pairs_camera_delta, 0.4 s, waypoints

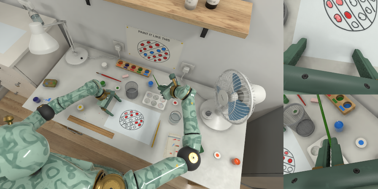R 111 -41 938, -50 -18 85, 73 -61 30, 5. L -166 82 1005, 49 58 65, -41 81 -42, 96. Base. Camera 1700, 1 -46 -89

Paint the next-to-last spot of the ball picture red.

R: position x=-100 y=+83 z=-28 rotation rx=-3.3 ry=-9.8 rz=-29.8 grip=-4 | L: position x=-1 y=+2 z=+5 rotation rx=+0.1 ry=-0.5 rz=+0.2 | base forward=+0 left=+0 turn_left=+0.0
